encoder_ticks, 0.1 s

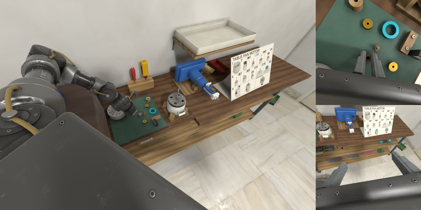R joints 5 82 29 139 -66 2 -93, 450 -379 440, 72 42 -56, 66 -66 35, 110. L joints 73 66 -123 110 -16 -30 -79, 450 402 31, 44 -11 -89, -25 -97 0, 14. Torso joints 828. Base. Head 33 52. Camera 113 41 718, 52 34 -79, 54 -84 0
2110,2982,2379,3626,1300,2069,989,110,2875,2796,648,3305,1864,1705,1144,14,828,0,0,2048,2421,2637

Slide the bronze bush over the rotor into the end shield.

2109,2978,2381,3625,1296,2068,986,110,2942,2793,650,3357,1776,1670,1242,9,829,0,0,2048,2420,2637
